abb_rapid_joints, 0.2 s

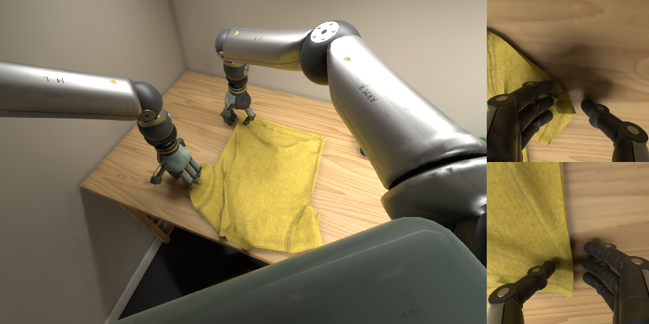R joints 94 11 -122 48 -68 19 80, 699 -193 19, 6 -4 -100, 63 77 0, 33, tips 0 -25 143, 23 30 146, 0 26 146, -23 27 146. L joints 108 12 -128 98 -52 15 45, 508 53 18, -4 -4 -100, 64 77 -5, 35, tips 0 27 144, 23 -27 146, 0 -26 146, -23 -27 146. Torso joints 660. Base. Head -18 55. Camera 124 -22 596, 54 -18 -82, -31 -95 0
T_ROB_R: MoveAbsJ [94.4,11.1,-121.8,48.0,-67.7,19.5,79.9], vmax, fine, tool0;
T_ROB_R: g_MoveTo 33.4;
T_ROB_R: Set_thumb [0.0,-25.3,143.4];
T_ROB_R: Set_index [23.0,29.7,145.9];
T_ROB_R: Set_middle [0.0,25.8,146.2];
T_ROB_R: Set_ring [-23.0,27.0,146.0];
T_ROB_L: MoveAbsJ [107.8,11.6,-128.1,97.5,-51.8,15.2,45.0], vmax, fine, tool0;
T_ROB_L: g_MoveTo 35.1;
T_ROB_L: Set_thumb [0.0,26.6,143.6];
T_ROB_L: Set_index [23.0,-26.5,146.1];
T_ROB_L: Set_middle [0.0,-26.2,146.2];
T_ROB_L: Set_ring [-23.0,-26.7,145.8];
Set_torso [660.3];
Set_base [0.0,0.0,0.0];
Set_head [-18.0,54.9];

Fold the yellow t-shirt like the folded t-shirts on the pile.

T_ROB_R: MoveAbsJ [94.3,11.6,-121.8,49.0,-67.7,18.8,80.0], vmax, fine, tool0;
T_ROB_R: g_MoveTo 22.7;
T_ROB_R: Set_thumb [0.0,-18.4,142.5];
T_ROB_R: Set_index [23.0,23.3,145.2];
T_ROB_R: Set_middle [0.0,21.8,145.2];
T_ROB_R: Set_ring [-23.0,22.8,145.1];
T_ROB_L: MoveAbsJ [107.6,11.6,-127.9,97.6,-51.7,15.3,45.1], vmax, fine, tool0;
T_ROB_L: g_MoveTo 23.3;
T_ROB_L: Set_thumb [0.0,18.7,142.2];
T_ROB_L: Set_index [23.0,-22.3,145.2];
T_ROB_L: Set_middle [0.0,-21.8,145.2];
T_ROB_L: Set_ring [-23.0,-22.4,145.3];
Set_base [-0.1,-0.1,0.0];
